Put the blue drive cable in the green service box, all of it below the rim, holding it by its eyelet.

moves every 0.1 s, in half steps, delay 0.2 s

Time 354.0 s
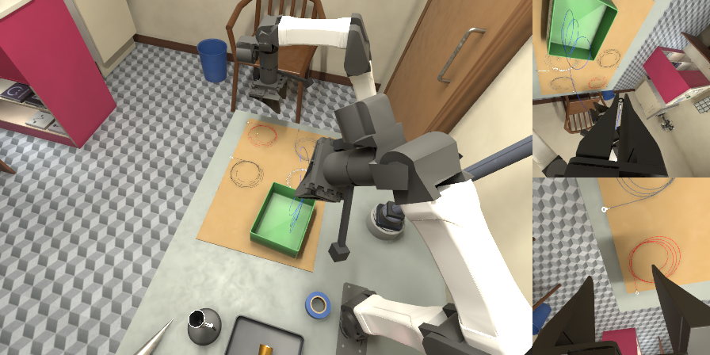C556 R519661433501600499473499404075 L517617314461582542410457499007

L457572522483502483500
L457572522483504483500
L459574518483504483500
L464574513483504483500
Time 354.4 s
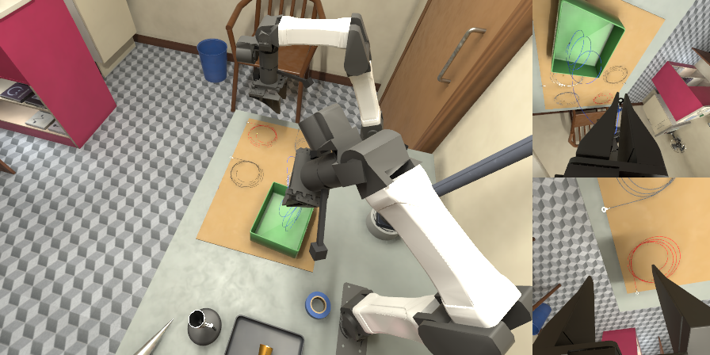C556 R519661433501600499473499404075 L511629317470590532406467504007

L473566509485502485500
L483554505490502488500
L491536504
hold
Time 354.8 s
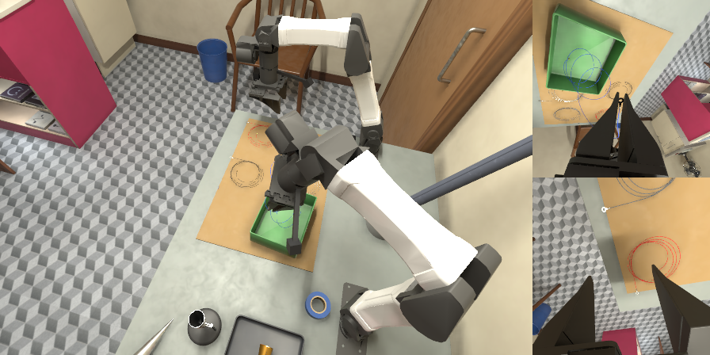C556 R519661433501600499473499404075 L506639318477594524404475507007

L496512503498500498500
hold
hold
L498510500
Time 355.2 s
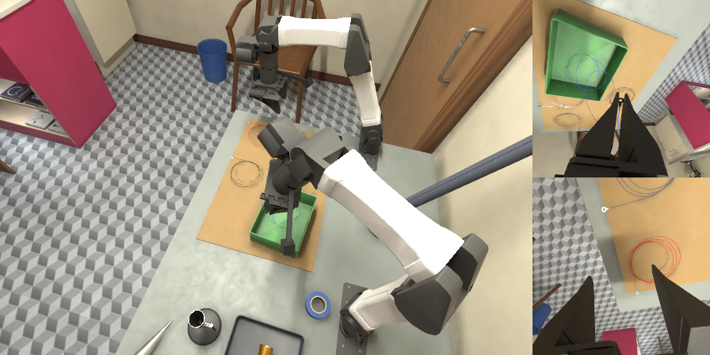C556 R519661433501600499473499404075 L505642319480595522403477508007

L506518499497500496500
L515530495493500493500
L528544495488500490500
L536552497488502488500
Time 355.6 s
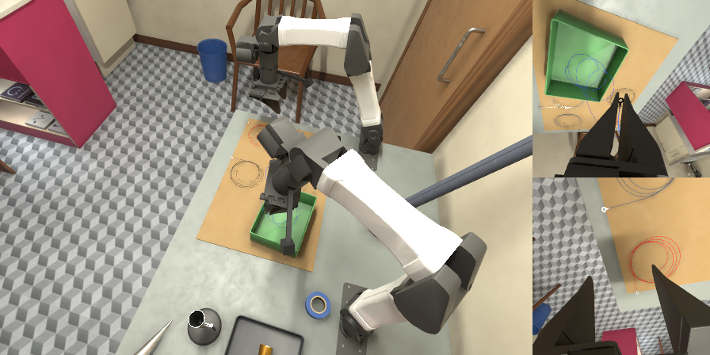C556 R519661433501600499473499404075 L505643319480596522403478509007

L535562500485502485500
L527570503483502483500
L518578507481502483500
L514582512481502483500
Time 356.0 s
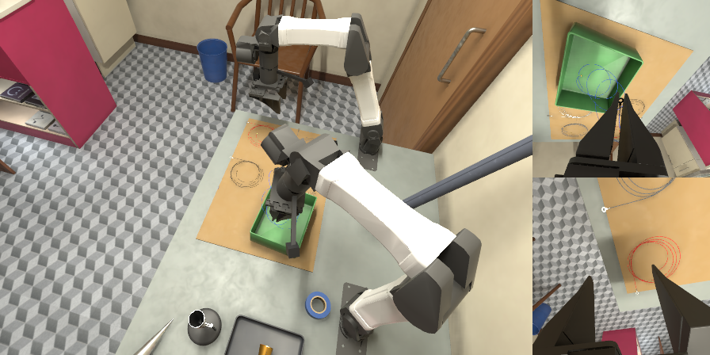C556 R519661433501600499473499404075 L511652318488598514402486511007

L510584512483502483500
L510584512485500485500
L510588512490500490500
L510590512
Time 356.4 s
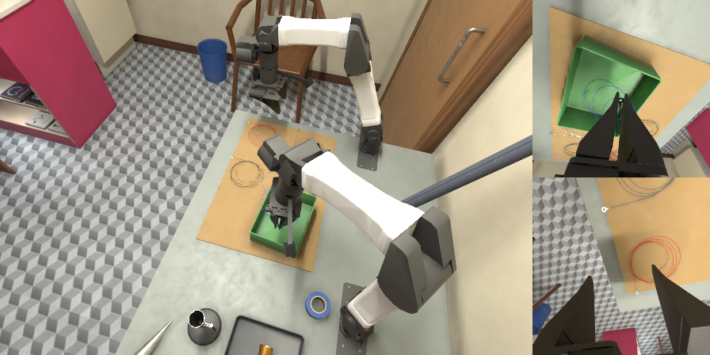C556 R519661433501600499473499404075 L512664319496600504401496513007

L512590512
L512584510
L510570508
L509554506
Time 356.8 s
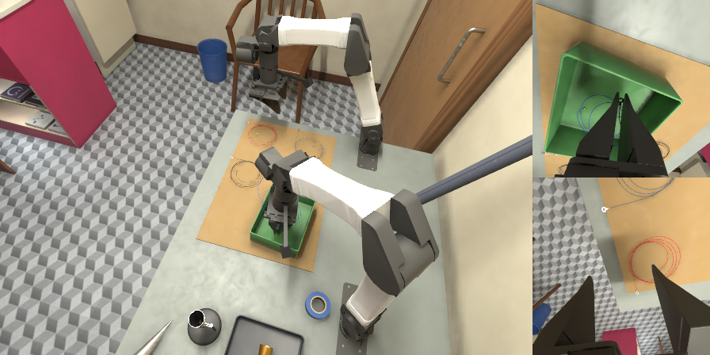C556 R519661433501600499473499404075 L513676321499600500401499513007

L507534503
hold
hold
hold
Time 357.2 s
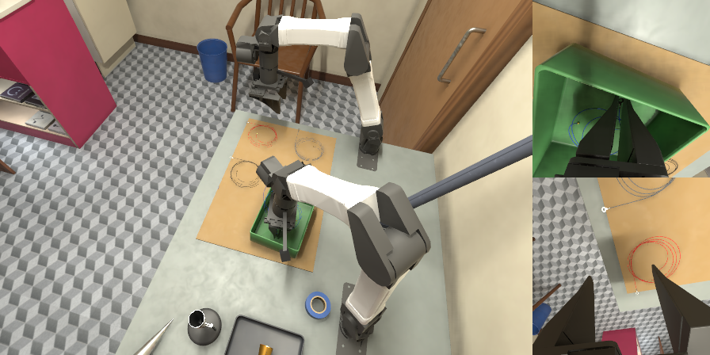C556 R519661433501600499473499404075 L514685322499600501401499513007

L508498500497494496500
L512484498499488496500
L516456499500478498500
L516428501502470500500
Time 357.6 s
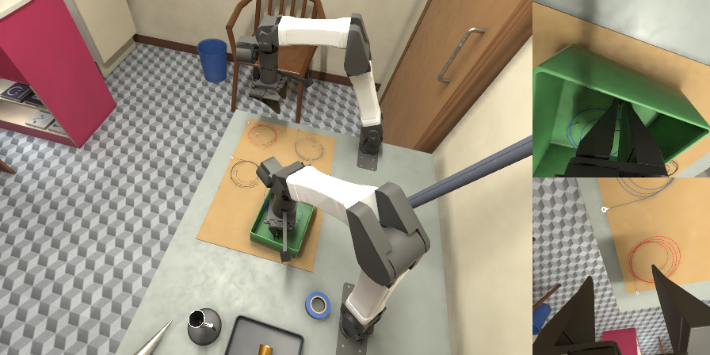C556 R519661433501600499473499404075 L514685322499600500401499513007

L518406499502462502500
L525402491505458503500
L537424471504456501500
L548450450502456502500
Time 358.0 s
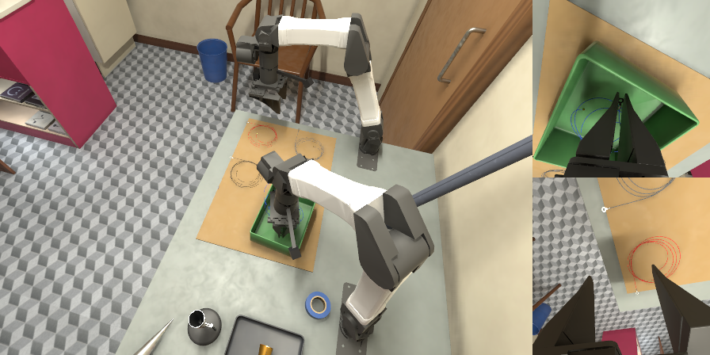C556 R519661433501600499473499404075 L517677320501600498400501497007

L548472440502458500500
L546486434500460500500
L537494440500468498500
L528496456500476498500
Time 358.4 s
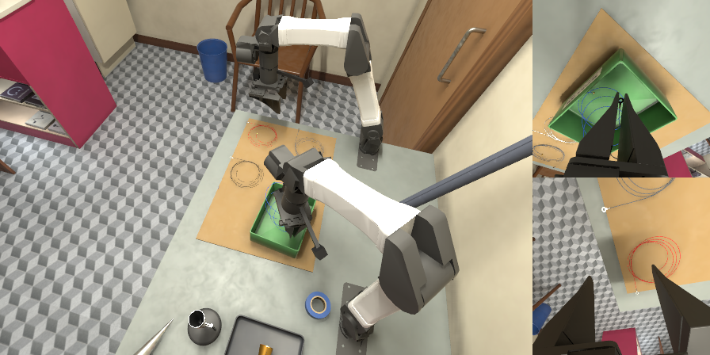C556 R519661434501600499473499404075 L523667314499600500404500472007

L519498472
hold
hold
hold
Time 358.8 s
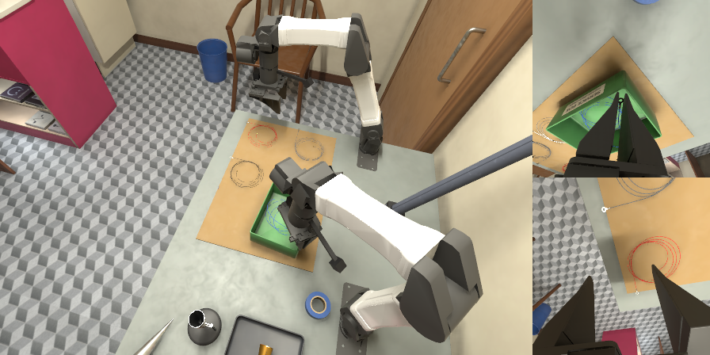C556 R519661433501600499473499404075 L527666307499600501409500458007

hold
L501500506500492498500
L496502521500486498500
L487504547498478498500
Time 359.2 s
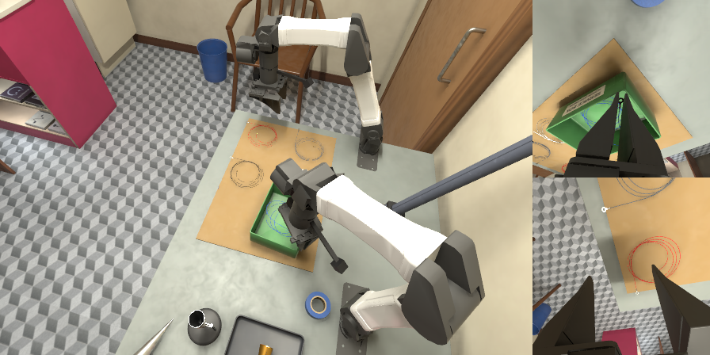C556 R519661433501600499473499404075 L527666306499600501409500458007

L477506570500470500500
L473514581500468500500
L474526576502468502500
L480546555502470502500
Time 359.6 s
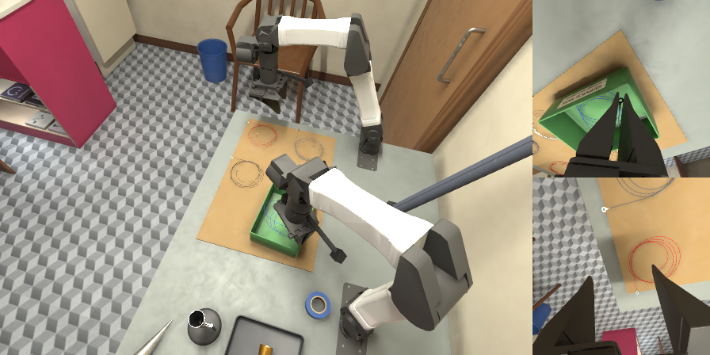C556 R519661433501600499473499404075 L526667312500600499414500448007

L488562535502474502500
L494572520502478500500
L501578508500480500500
L502572502498482498500
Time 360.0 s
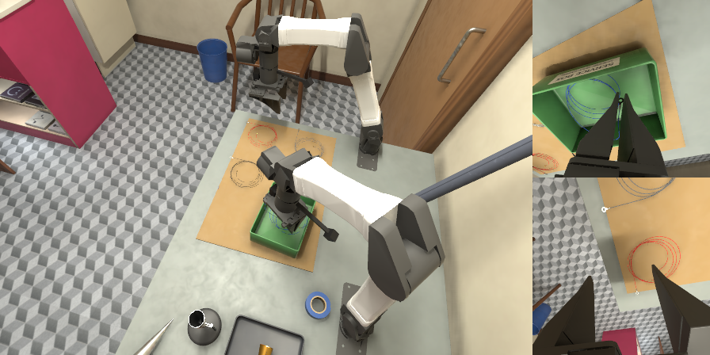C556 R519661434501600499473499404075 L523673322500600500425500434007

L502556500498486498500
L500536498500490498500
hold
hold
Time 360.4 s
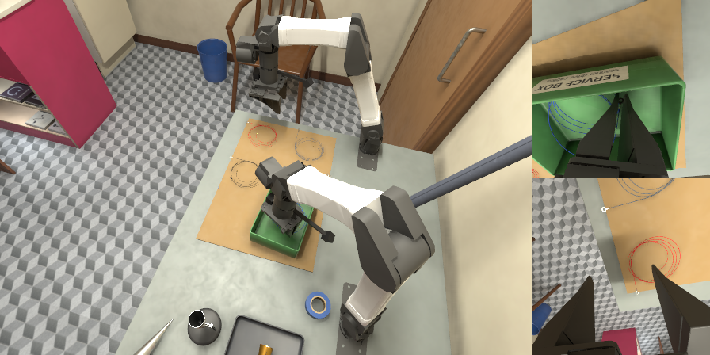C556 R519661433501600499473499404075 L523684323500600500432500426007

L502510498498498498500
hold
L502508498498498498512
hold
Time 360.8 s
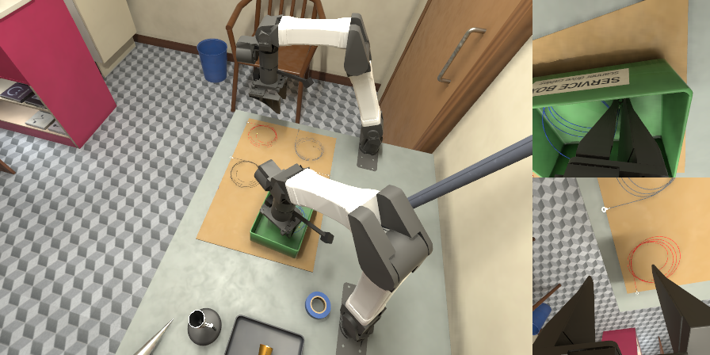C556 R519661433501600499473499404075 L523685323499600500433500426007

hold
hold
L502504498
L502492498
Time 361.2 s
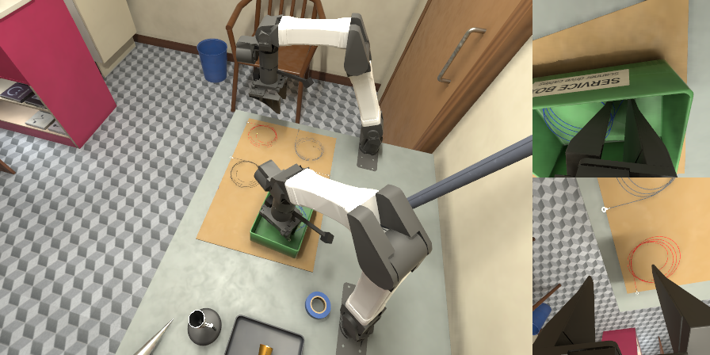C556 R519661433501600499473499404075 L523685323500600500433500426019

L502472498
L502436500
L499398504502498502512
L498370502
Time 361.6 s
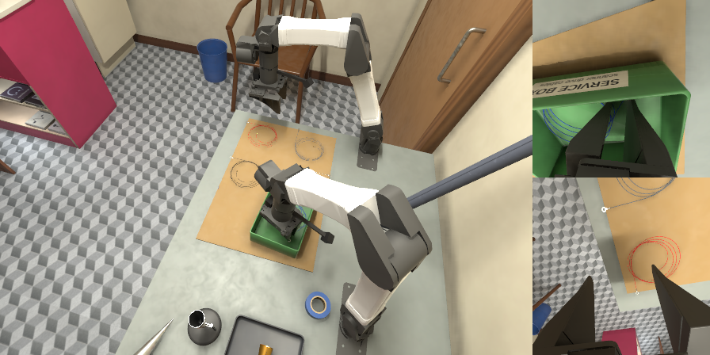C556 R519661433501600499473499404075 L523684322501600498433500426019

L505358493507498505538
L520368476509500506500
L533384461509500506522
L533412461509500506500
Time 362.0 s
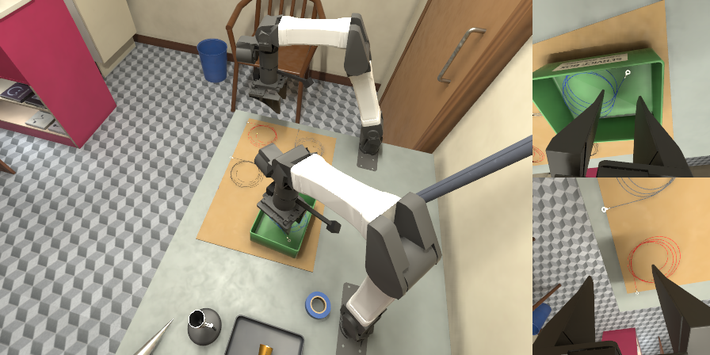C556 R519661433501600499473499404075 L523667322500600500434500425053

L525438471507498505500
L515464485
hold
hold
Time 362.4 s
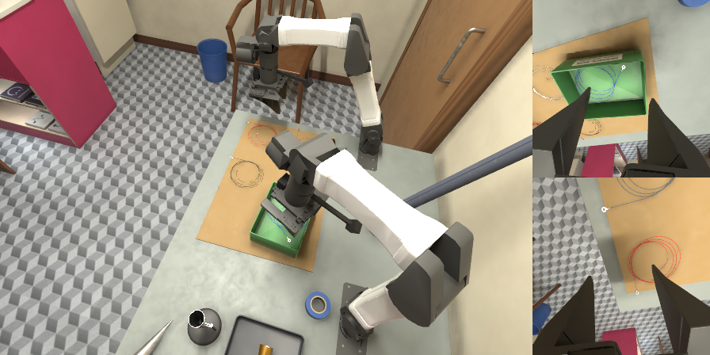C556 R519661433501600499473499404075 L528651315497600504434501425075

hold
hold
hold
hold
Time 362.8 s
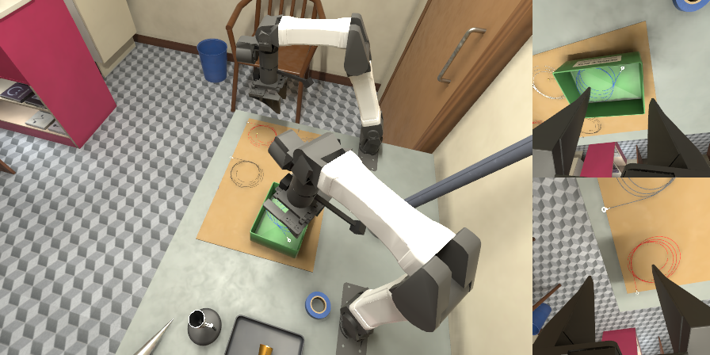C556 R519661433501600499473499404075 L528651315497600504434501425075

hold
hold
hold
hold
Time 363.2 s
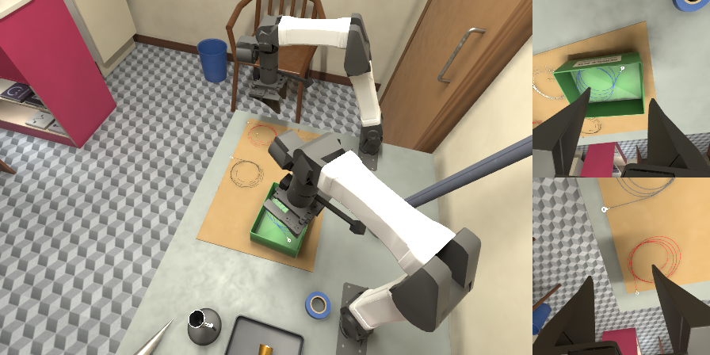C556 R519661433501600499473499404075 L528651315497600504434501425075

hold
hold
hold
hold
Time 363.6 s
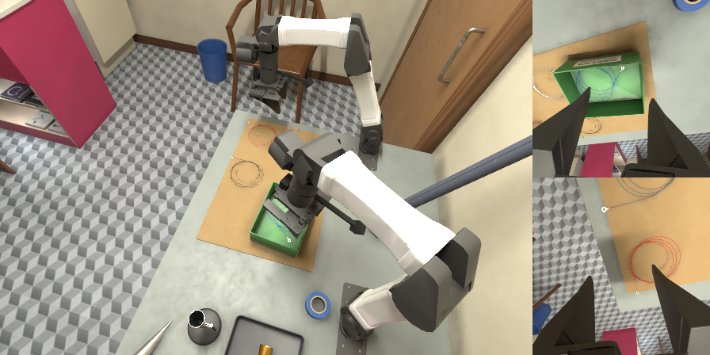C556 R519661433501600499473499404075 L528651315497600504434501425075

done
